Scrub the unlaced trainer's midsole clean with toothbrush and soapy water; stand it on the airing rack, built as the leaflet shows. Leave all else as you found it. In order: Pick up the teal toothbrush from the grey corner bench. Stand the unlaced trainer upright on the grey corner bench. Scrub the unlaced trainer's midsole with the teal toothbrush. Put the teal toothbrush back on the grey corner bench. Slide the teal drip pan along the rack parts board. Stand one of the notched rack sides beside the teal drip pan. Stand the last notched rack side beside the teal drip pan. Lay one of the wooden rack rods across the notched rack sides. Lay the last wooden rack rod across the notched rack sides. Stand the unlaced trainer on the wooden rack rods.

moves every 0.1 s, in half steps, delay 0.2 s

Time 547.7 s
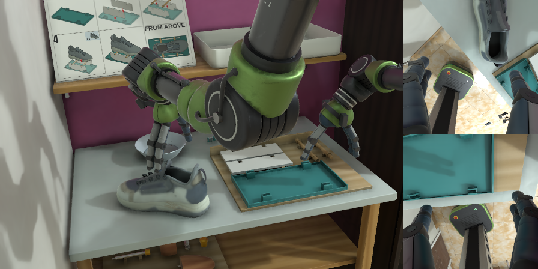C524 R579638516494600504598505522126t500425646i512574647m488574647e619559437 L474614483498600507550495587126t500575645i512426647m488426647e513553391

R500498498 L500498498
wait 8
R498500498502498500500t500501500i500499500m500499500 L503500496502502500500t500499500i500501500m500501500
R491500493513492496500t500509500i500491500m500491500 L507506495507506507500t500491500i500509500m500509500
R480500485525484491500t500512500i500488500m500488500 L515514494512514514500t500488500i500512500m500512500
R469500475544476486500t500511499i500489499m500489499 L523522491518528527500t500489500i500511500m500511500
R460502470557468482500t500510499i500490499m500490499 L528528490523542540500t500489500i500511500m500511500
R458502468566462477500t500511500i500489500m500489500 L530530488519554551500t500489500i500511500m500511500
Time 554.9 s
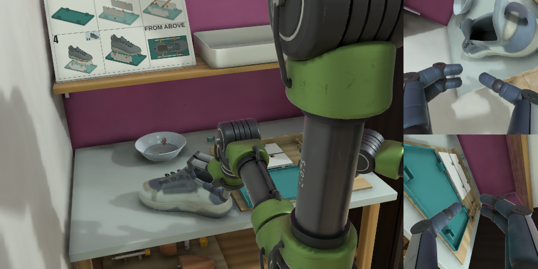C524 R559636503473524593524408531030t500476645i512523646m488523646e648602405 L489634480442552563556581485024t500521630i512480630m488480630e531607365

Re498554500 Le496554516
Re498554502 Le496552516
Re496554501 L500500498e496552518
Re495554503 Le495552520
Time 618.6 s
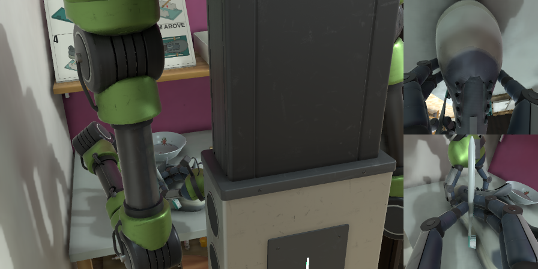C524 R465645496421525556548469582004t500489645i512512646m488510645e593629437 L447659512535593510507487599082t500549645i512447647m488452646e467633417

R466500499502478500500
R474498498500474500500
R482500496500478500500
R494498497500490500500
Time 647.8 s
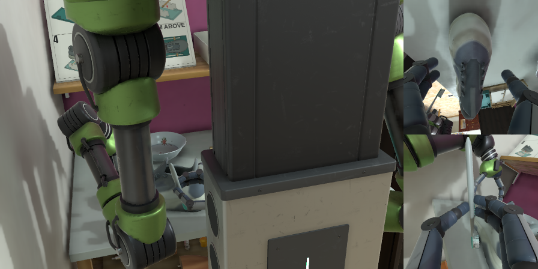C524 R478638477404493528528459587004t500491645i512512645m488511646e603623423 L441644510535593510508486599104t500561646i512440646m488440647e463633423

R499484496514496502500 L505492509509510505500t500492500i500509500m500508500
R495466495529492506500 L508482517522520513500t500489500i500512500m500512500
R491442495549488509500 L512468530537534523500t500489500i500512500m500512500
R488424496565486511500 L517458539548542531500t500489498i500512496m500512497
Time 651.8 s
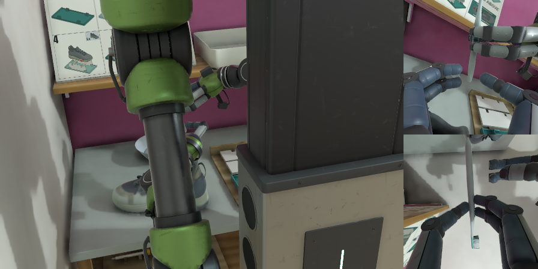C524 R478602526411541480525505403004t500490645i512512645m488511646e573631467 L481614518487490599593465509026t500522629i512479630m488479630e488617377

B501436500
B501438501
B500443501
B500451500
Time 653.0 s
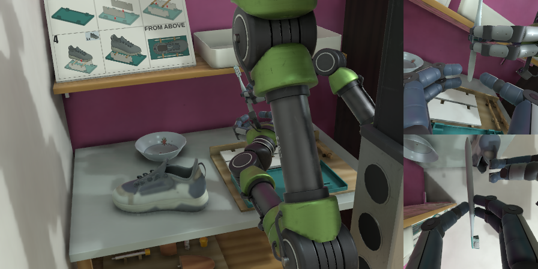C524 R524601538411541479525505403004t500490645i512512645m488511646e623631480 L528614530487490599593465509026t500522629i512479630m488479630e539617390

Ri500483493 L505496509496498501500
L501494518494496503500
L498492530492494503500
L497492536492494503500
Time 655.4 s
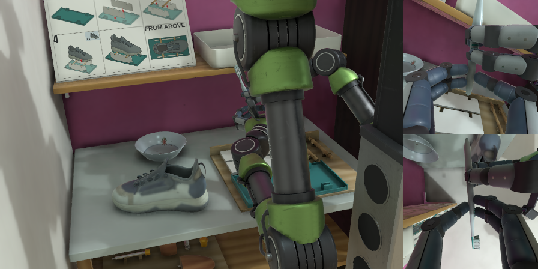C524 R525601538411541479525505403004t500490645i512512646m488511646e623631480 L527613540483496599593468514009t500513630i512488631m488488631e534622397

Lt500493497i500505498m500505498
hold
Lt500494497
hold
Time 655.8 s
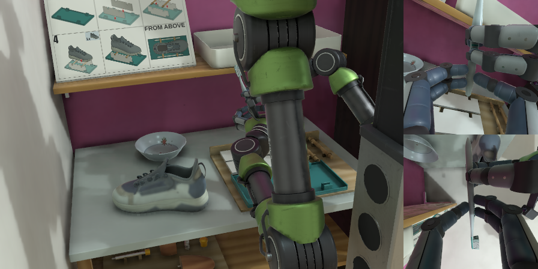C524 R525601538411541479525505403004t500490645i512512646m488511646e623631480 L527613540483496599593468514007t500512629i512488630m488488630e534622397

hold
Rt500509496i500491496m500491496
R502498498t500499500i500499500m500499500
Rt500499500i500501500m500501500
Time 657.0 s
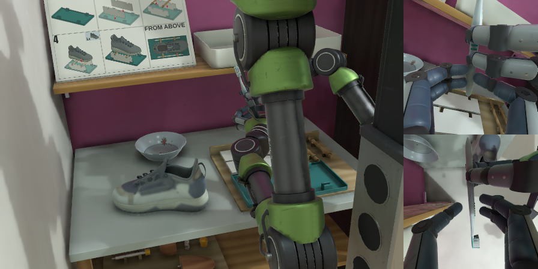C524 R525601538411541479525505403028t500477645i512523646m488522646e623631480 L527613540483496599593468514007t500512629i512488631m488488631e534622397

hold
R510494499
R520490503
R534486505 L500498500
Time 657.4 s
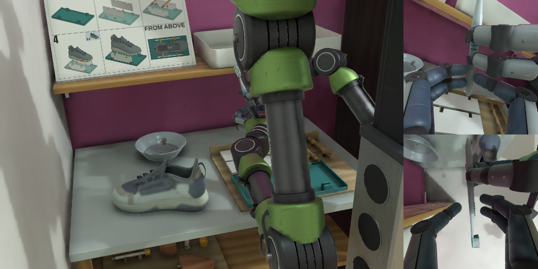C524 R525601538411541479525505403030t500476645i512523646m488523646e623631480 L527613540483496599593468514007t500512629i512488631m488488631e534622397

R545480508 L500500502
R551478507 L492502511499496508500
R553480508502500498500 L482508526501488520500
R550488505507500495500 L469514548503478539500
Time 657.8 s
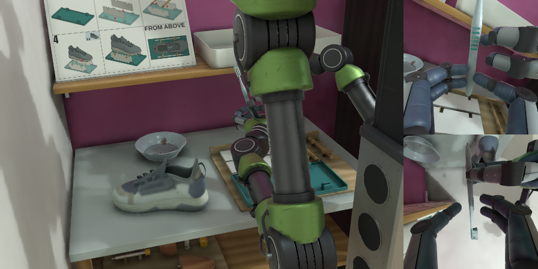C524 R530599539411541479525505403030t500476645i512523646m488523646e624631480 L527613540483496599594468514007t500512629i512488631m488488631e534622398

R544496502509502493500 L455522573506470561500
R539504497510502489500 L451522588507464580500
R535508495510502489500 L454520595507464592500
R529510492508502489500 L469518593506468600500
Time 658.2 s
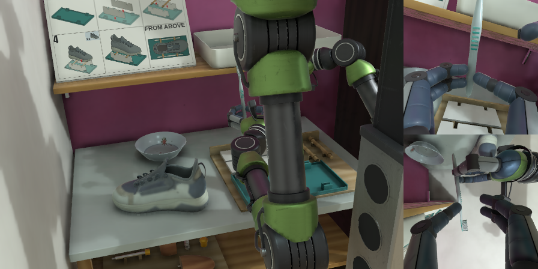C524 R538597541412544481524508403030t500476645i512523646m488523646e626632480 L521616549473488596596491526007t500512629i512488631m488488631e533626404

R526510489506500489500 L486518587506474604500
R522510489504500488500 L503520581506480604500t500495498i500506497m500506497
R520510489504500488500 L517520579506486604500
R518512488501500490500 L525520578504492604500
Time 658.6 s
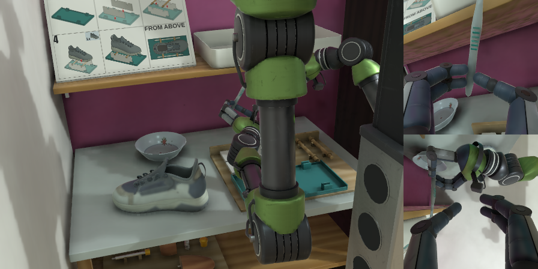C524 R543599540415550484524510404030t500476645i512523646m488523646e627632478 L515619565469467589580541543007t500512629i512488631m488488631e529631420

R516512490499502490500 L529518579504494604500
R513514492497502490500 L529514581504494604500
R513514492495504491500 L529508583506494604500
R511516495493504491500 L522498586508496602500
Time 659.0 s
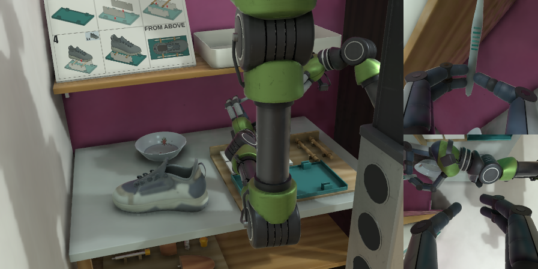C524 R546601538418555485524510403030t500476645i512523646m488523646e628632477 L520621578489451587540577549007t500512629i512488630m488488631e528633434

R510518497491506493500 L517488591510496602500
R510518501491506495500 L513480593510496602500
R510520503491508495500 L511476594510496602500
R509520507490508497500 L513480593508496600500
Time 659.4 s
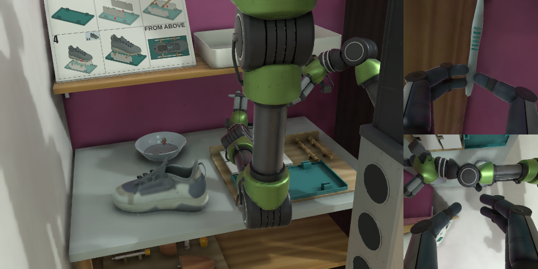C524 R548604538420559485522505403030t500476645i512523646m488523646e628632476 L524621593518449584489584553007t500512629i512489630m488488631e526633449

R509520509490508497500 L516490591504496598500
R509520511490508497500 L520504586501498595500
R509520511492508497500 L521516578497502592500
R509520511493508495500 L523526570493506592500
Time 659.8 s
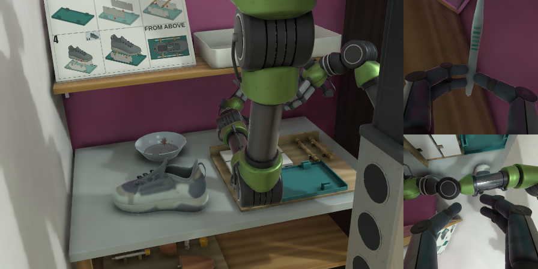C524 R549608539421559485518499402030t500476645i512523646m488523646e629632475 L527619609543463583444561556007t500512629i512489630m488488630e524630465

R509520511495506495500 L519534563489508591500
R509518509497504494500 L516538557485510593500
R509518509499504494500 L513540548483512595500
R509516509499502492500 L510544542481514594500
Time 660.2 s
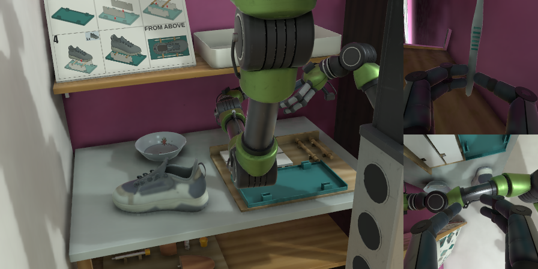C524 R551612542422561486513494401030t500476645i512523646m488523646e629632475 L531624621557494582422527557007t500512629i512489630m488488630e523625478

R509518507499502492500 L507548533481516594500
R511516508499502492500 L505554525479516592500
R511516508501502490500 L502560512475518589500
R511516506501500490500 L498568500472516585500
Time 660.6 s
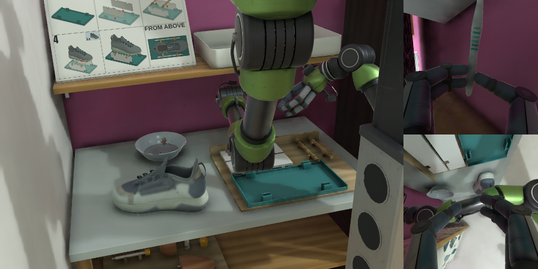C524 R552615544425564486512493401030t500476645i512523646m488523646e629632475 L533633628556534575423490562007t500512629i512488631m488488630e523620488

R509516505504500488500 L495572489468516582500
R509518505502498488500 L493578481467516578500
R510518503502498488500 L489578474465514576500
R510518501502498488500 L488576468462514571500
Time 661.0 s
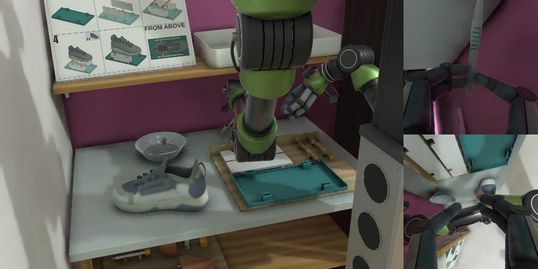C524 R554618545428569487511493401030t500476645i512523646m488523646e629632476 L532646628537569562440467573007t500512629i512488631m488488630e525616494

R510520501502498486500 L489568464456512567500
R510520499502498486500 L489560466455510558500
R510522497500498486500 L487554474455508546500
R511526495498498484500 L488548482462504529500
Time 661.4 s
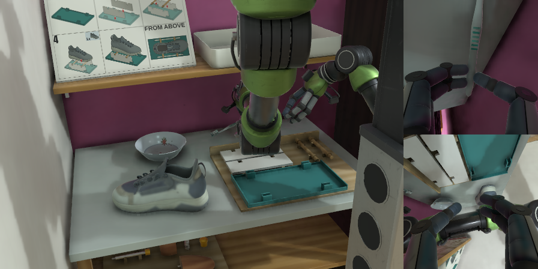C524 R556621546434574487512493401030t500476645i512523646m488523646e629632476 L530659623508591541461465585007t500512629i512488631m488488630e528614498

R511528493498498484500 L491538493468500512500
R509530493497498481500 L496530499474496500500
R509532491497498481500 L499520504478494495500
R510530489496498483500 L502512502484494496500
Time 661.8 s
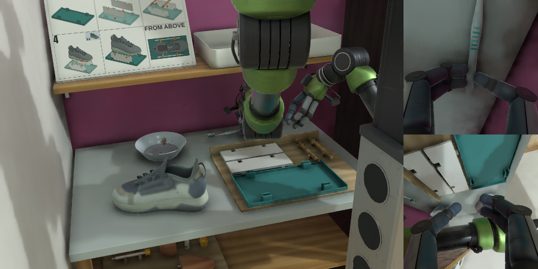C524 R558626545441579486512491401030t500476645i512523646m488523646e628632477 L527668620494598520468479592007t500512629i512488631m488488630e531607505

R508526489496500485500 L500508500
R505518491497500490500 L500506498
hold
hold
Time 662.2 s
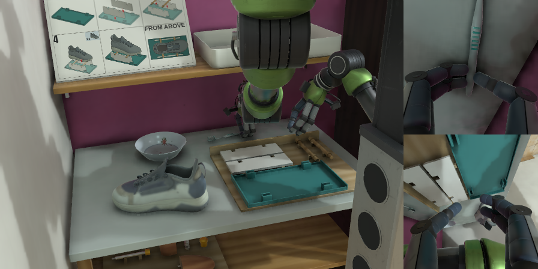C524 R559631544448584484512488401030t500476645i512523646m488523646e628632476 L528670621495599512465487593007t500512629i512488631m488488630e531599513

hold
hold
hold
hold
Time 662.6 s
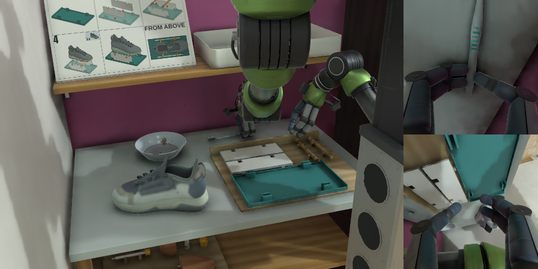C524 R560632544450585483512487401030t500476645i512523646m488523646e628632476 L528671621496599512465488593007t500512629i512488630m488488630e531598513

L499496496
hold
hold
hold
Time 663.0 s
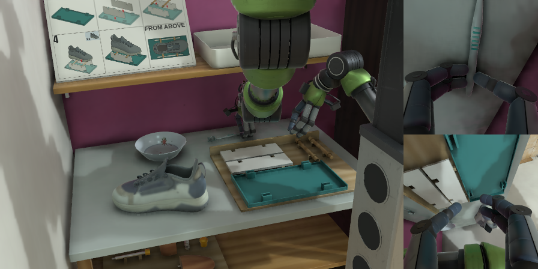C524 R560632544450585483512487401030t500476645i512523646m488523646e628632476 L528671621496599512465487593007t500512629i512488631m488488630e531598513

Lt500496498i500504497m500504497
Lt500499499i500501499m500501499
Lt500501500i500499500m500499500
Lt500502500i500498500m500498500
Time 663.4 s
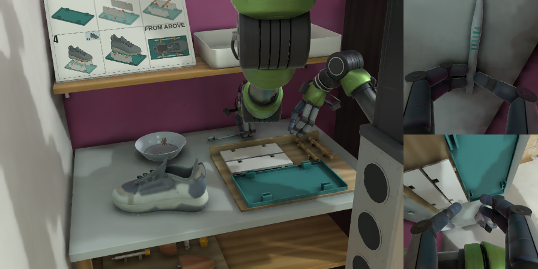C524 R560632544450585483512487401030t500476645i512523646m488523646e628632476 L527671620496599512465487593007t500513629i512488630m488488630e531599513

Lt500503500i500497500m500497500
Lt500504500i500496500m500496500
Lt500506500i500494500m500494500
hold
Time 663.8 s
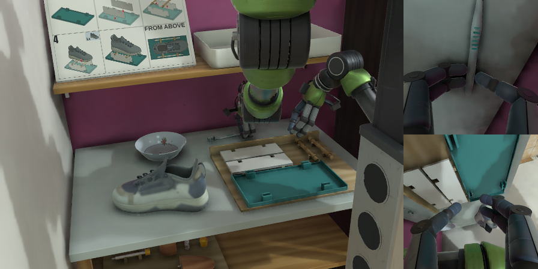C524 R560632544450585483512487401030t500476645i512523646m488523646e628632476 L527671620496599512465487593012t500515630i512486631m488486630e531599513

hold
hold
hold
hold
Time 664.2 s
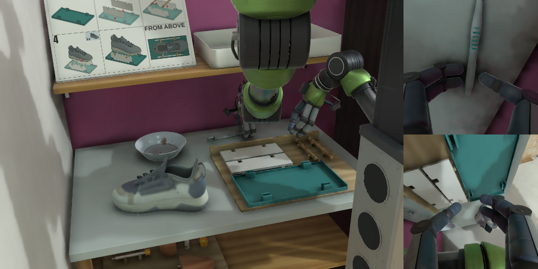C524 R560632544450585483512487401030t500476645i512523646m488523646e628632476 L527671620496599512465487593023t500521630i512481630m488480630e531599513

R503500496500498498500 L501494496t500506500i500493500m500494500
R509500495 L501488496
R515502492503496496500 L501478492504500501500
R519502491505494495500 L502468488510502503500i500498500
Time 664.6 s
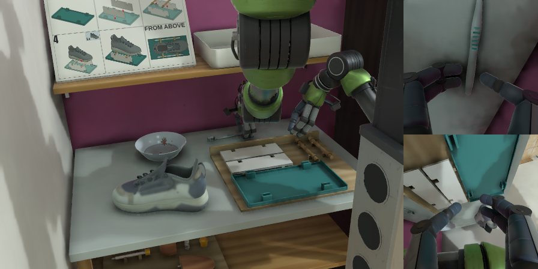C524 R560632544450585483512487402030t500476645i512523646m488523646e628632476 L527670620496599512465488593029t500524630i512477631m488478630e531599513

R521502491505494495500 L503460480523506505500m500499500
R523502491505494495500 L506454475537510507500
R523502491505496495500 L503446466553514508500
R523504491505498495500 L502436456566518507500
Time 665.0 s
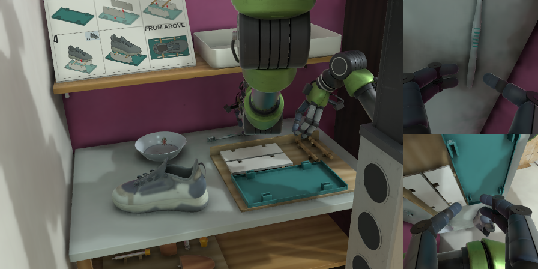C524 R563632543453587483515489402030t500476645i512523646m488523646e629632475 L528665619494598519467480592036t500527630i512474631m488474630e531605507

R521504493505500495500 L501424436566518505500
R521504495505500495500 L504416416560516504500
R519506495503500494500 L510420398544512504500
R517508496503500494500 L520432386527508506500
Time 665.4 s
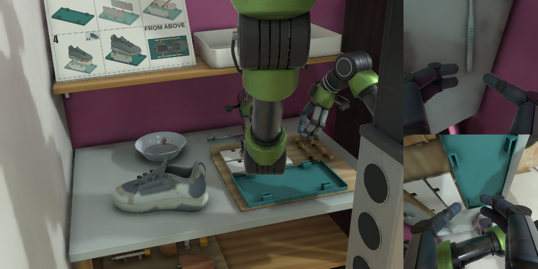C524 R567633542456588485516491402030t500476645i512523646m488523646e630633473 L528655612494585552476448582036t500527630i512474631m488474631e530621486

R515508496501500494500 L527448377511506508500
R514506498501500494500 L532464371499502510500
R514504498499502494500 L537480368487498508500
R514504498 L539492366477496507500
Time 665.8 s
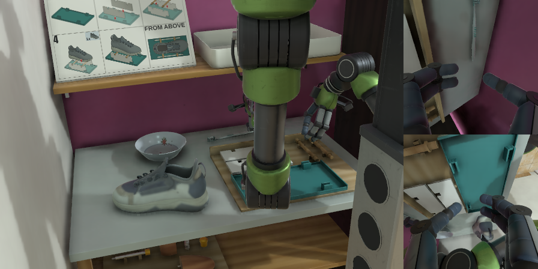C524 R570635541459590486515492402030t500476645i512523646m488523646e631633471 L532644594494576564482436574036t500527630i512474631m488474631e529630463

R515504496499504496500 L543504369471494506500
R513504496498504498500 L547514369469494506500
R511502493498506498500 L550520372471496508500
R511502491496506497500 L552524376474500511500
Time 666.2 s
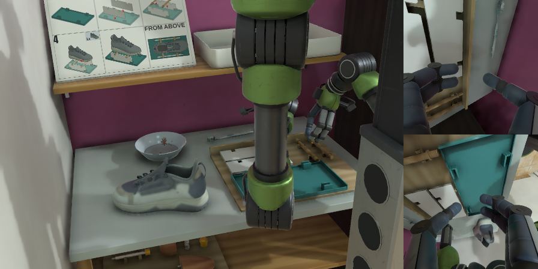C524 R572636541461591486514491401030t500476645i512523646m488523646e632633471 L538643572489583555483444581036t500527630i512474631m488474631e529633448

R509500491 L548524392480504513500
R507500491498504498500 L539520413484504512500
L524514443491504509500
hold
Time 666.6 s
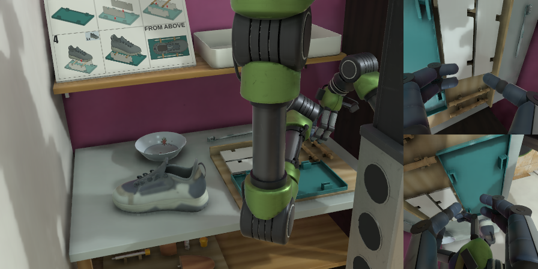C524 R574636540462591486511489401030t500476645i512523646m488523646e632633470 L546646552484589543486454588036t500527630i512474631m488474631e526633438

hold
L500500498498500500500
hold
hold
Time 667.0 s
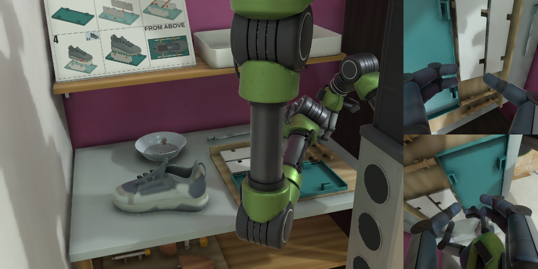C524 R574636540462591486510489401030t500476645i512523646m488523646e633633469 L548648547482589541489457589036t500527630i512474631m488474631e524633435

hold
L500500498
Re503492496 Le498492498
Re505484493 Le499484496
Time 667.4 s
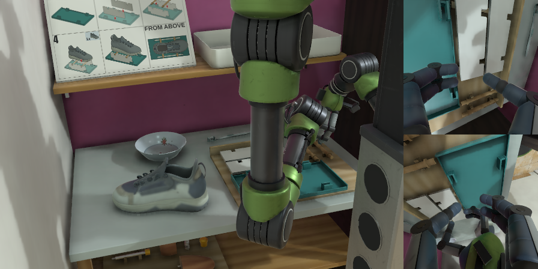C524 R574636540462591486510489401030t500476645i512523646m488523646e633633469 L548648547482590540488457590036t500527630i512474631m488474631e524633435

R500500498e508478487 Le497478494
Re508474485 Le497474494
Re510470483 Le495470491
Re511464481 L500500498e495464491
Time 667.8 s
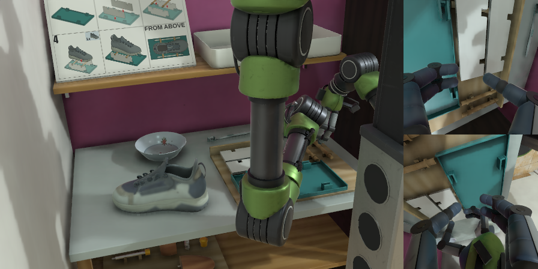C524 R574636540462591486510489401030t500476645i512523646m488523646e633631468 L548648547482590540488457590036t500527630i512474631m488474631e524631435

Re511460479 Le495460491
Re513456478 Le495456491
Re513452478 Le495452491
R500502498e513448478 Le495448491
